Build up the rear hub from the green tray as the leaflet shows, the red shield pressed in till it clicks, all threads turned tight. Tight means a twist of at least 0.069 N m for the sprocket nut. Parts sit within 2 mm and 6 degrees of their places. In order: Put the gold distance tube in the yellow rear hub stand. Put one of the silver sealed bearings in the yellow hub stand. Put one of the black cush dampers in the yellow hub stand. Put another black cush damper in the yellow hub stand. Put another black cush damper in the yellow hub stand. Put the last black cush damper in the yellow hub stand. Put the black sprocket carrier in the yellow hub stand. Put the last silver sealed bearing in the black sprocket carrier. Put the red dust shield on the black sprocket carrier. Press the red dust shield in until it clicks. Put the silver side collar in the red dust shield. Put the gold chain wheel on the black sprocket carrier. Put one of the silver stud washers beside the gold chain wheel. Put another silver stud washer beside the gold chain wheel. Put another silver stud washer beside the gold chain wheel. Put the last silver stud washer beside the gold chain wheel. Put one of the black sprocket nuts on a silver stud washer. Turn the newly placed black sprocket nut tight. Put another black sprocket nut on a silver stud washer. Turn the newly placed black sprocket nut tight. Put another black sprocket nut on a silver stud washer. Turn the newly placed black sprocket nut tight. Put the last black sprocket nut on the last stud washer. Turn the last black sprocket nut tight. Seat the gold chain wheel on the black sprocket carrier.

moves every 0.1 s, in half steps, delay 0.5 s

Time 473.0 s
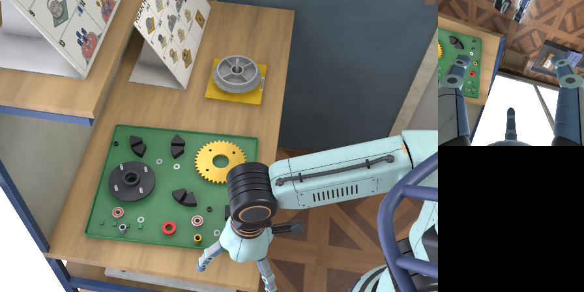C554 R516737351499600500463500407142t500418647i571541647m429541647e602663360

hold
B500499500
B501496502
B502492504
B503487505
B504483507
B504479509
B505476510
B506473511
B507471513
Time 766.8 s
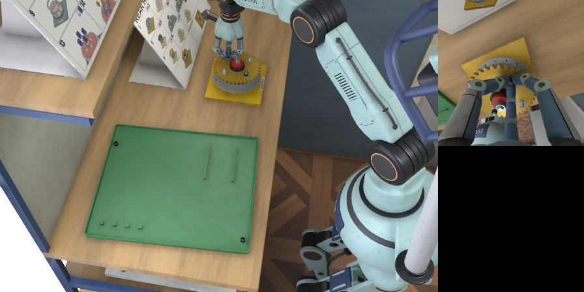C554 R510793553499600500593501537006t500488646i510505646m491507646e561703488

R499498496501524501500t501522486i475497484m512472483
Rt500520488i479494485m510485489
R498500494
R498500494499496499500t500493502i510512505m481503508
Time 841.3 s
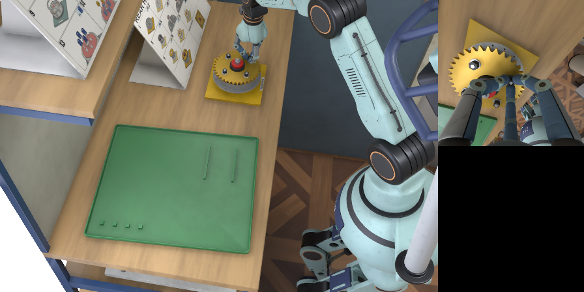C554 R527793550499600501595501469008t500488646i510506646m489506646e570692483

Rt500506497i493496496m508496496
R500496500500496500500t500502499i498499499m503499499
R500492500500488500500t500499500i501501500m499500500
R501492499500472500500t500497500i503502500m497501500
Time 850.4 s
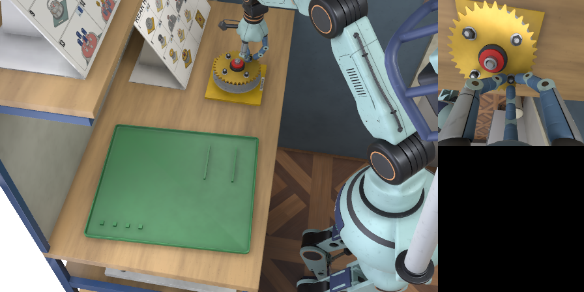C554 R527791550499600501546500589017t500484647i514508647m486508647e570692483

R500500500500394500500
R500500500500394500500
R500500500500396500500
R500500500501394499500
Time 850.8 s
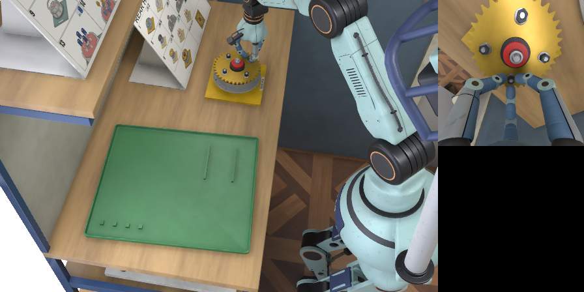C554 R527792550499600501467499594017t500484647i514508647m486508647e570692483

R500500500501392499500
R500500500500392497500
R500500500499396499500
R500500500500396500500
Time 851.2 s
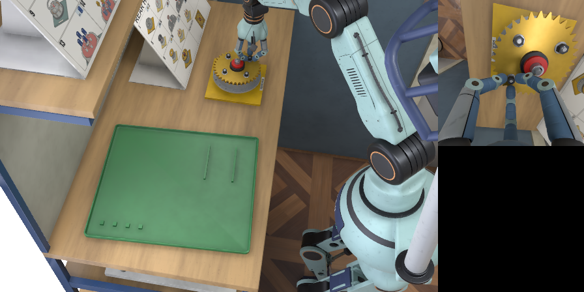C554 R527792550499600501409499542017t500484647i514508647m486508647e570692483

R500500500500392500500
R500500500500398500500
R500502500500424500500
R500504500500452500500
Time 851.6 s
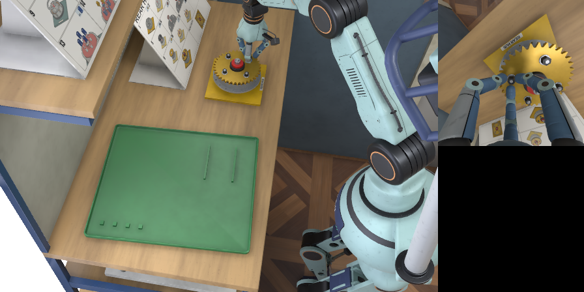C554 R527792550500600501407500463017t500484647i514508647m486508647e570692483

R500506500500476500500
R500508500
hold
hold
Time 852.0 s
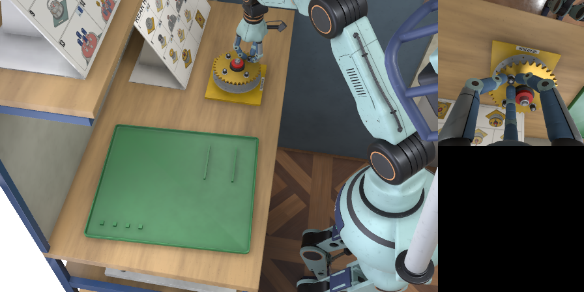C554 R527792550499600500459500409017t500484647i514508647m486508647e570692483

hold
R500500500500502500500t500505500i495497500m505497500
R500500500500506500500
R500500500500510500500t500505500m506497500
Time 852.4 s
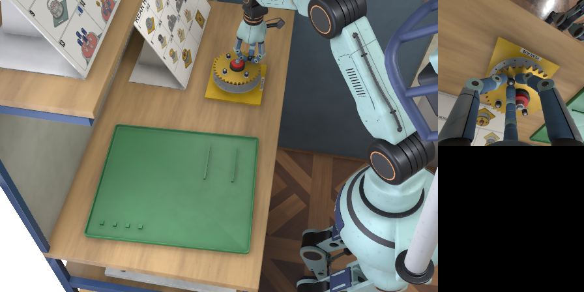C554 R527793550499600500474500403016t500484647i514508647m486508647e570692484

R500500500500518500500t500501500i499499500m503499499
R500500500500538500500t500504498i495497497m507496496
R500502500500558500500t500507496i490495494m511494493
R500502500500582500500t500510495i487494492m513492492
R500500500500598500500t500509495i488494493
